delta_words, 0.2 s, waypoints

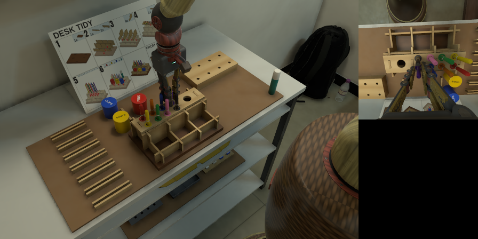R -33 692 736, 1 100 -1, -79 0 -61, 19. Base. Camera 1604, -1 74 68, 100 1 0

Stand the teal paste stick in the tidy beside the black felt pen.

R left 1 up 11 B500500500
